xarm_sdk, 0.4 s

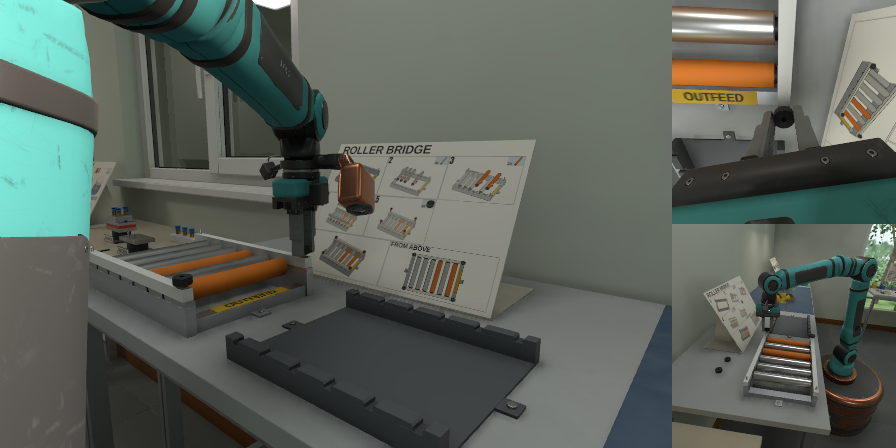R 677 139 83, 0 -1 -100, 100 -7 0, 25. Camera 14 -207 248, 91 39 -16, 39 -92 -1
arm.set_servo_cartesian([676.8, 139.1, 82.6, 179.7, 0.3, 86.0])
arm.set_gripper_position(193)

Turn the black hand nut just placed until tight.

arm.set_servo_cartesian([676.2, 139.6, 81.3, 179.7, 0.0, 32.2])
arm.set_gripper_position(0)
